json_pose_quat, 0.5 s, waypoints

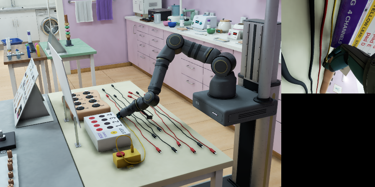R 536 -216 769, 11 -80 -60, 99 13 0, 0, tips 13 31 103, 13 51 104, 5 37 57. Base. Camera 988 1277 1456, -34 -88 -34, -93 37 -4
{"arm": {"position": [0.536, -0.216, 0.769], "rotation": [0.338, 0.588, 0.673, -0.296], "gripper": 0.000, "thumb": [0.013, 0.031, 0.103], "index": [0.013, 0.051, 0.104], "middle": [0.005, 0.037, 0.057]}, "base": [0.000, 0.000, 0.000]}

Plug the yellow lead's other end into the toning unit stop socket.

{"arm": {"position": [0.545, -0.168, 0.841], "rotation": [0.317, 0.584, 0.730, -0.160], "gripper": 0.001, "thumb": [0.013, 0.032, 0.103], "index": [0.014, 0.049, 0.104], "middle": [0.005, 0.038, 0.054]}}
